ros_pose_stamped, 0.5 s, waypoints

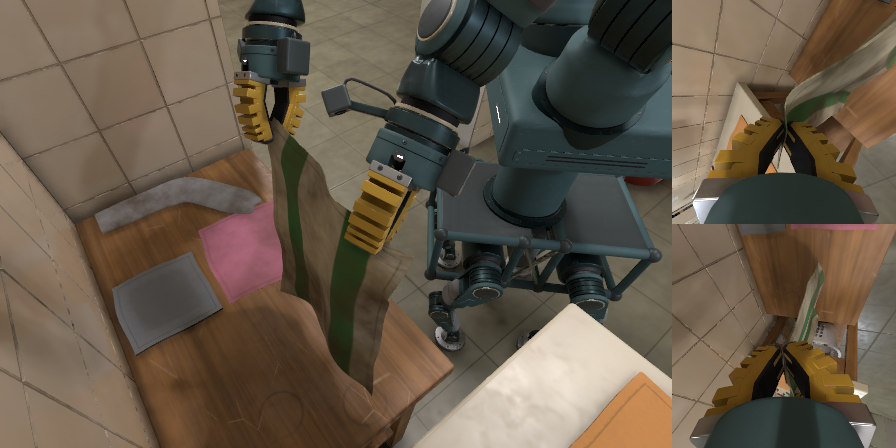R 523 372 931, 2 56 -83, -65 -62 -44, 0. L 381 521 931, 34 59 -73, -23 -71 -67, 1. Camera 367 764 1231, 12 -64 -76, -99 -16 -3
right_pose: {position: {x: 0.5230, y: 0.3722, z: 0.9308}, orientation: {x: -0.896, y: 0.334, z: 0.092, w: 0.277}}
right_gripper: {position: 0.0005}
left_pose: {position: {x: 0.3809, y: 0.5207, z: 0.9311}, orientation: {x: -0.915, y: 0.170, z: -0.123, w: 0.344}}
left_gripper: {position: 0.0006}

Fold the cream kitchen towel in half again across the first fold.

right_pose: {position: {x: 0.5230, y: 0.3722, z: 0.9311}, orientation: {x: -0.896, y: 0.334, z: 0.091, w: 0.277}}
right_gripper: {position: 0.0000}
left_pose: {position: {x: 0.3808, y: 0.5207, z: 0.9308}, orientation: {x: -0.915, y: 0.170, z: -0.123, w: 0.344}}
left_gripper: {position: 0.0008}
